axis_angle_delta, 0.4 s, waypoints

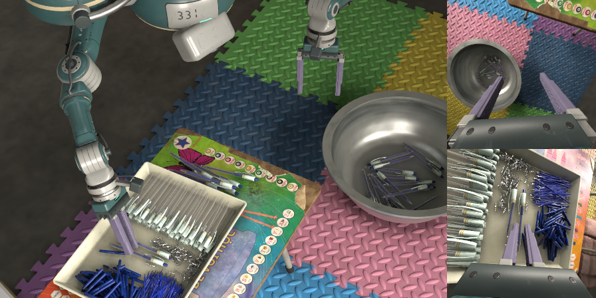R 554 -259 326, 45 16 -88, 75 -60 28, 12. L 290 268 416, 16 -4 -99, -40 -92 -2, 80. Camera 1512 -223 1709, -64 13 -76, 25 97 -5

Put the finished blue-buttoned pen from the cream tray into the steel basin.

right position: 0.1 -0.1 -0.5; rotation: -0.78 0.22 -0.59 0.1
left position: 0.1 0.0 0.0
